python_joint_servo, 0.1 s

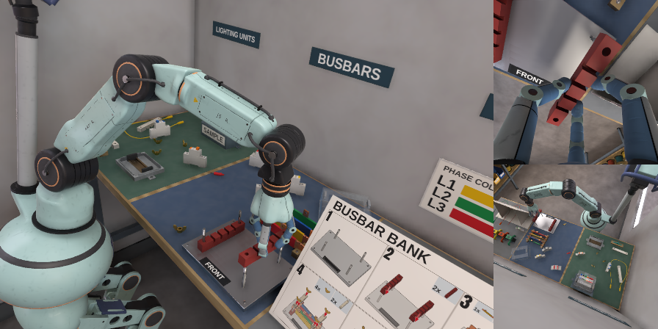R joints 68 30 72 11 74 19, 227 -523 119, 0 0 -100, 2 -100 0, 32, tips 0 -16 149, 22 17 147, -23 16 147. Torso joints 152. Base. Camera -229 -891 654, 61 62 -50, 74 -66 9
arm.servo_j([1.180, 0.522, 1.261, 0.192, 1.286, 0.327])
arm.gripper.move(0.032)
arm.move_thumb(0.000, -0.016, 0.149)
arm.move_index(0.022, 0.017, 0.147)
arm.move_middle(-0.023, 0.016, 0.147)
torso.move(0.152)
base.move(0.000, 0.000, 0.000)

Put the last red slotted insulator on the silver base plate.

arm.servo_j([1.180, 0.518, 1.278, 0.200, 1.265, 0.313])
arm.gripper.move(0.018)
arm.move_thumb(0.000, 0.001, 0.141)
arm.move_index(0.019, 0.006, 0.145)
arm.move_middle(-0.020, 0.005, 0.144)
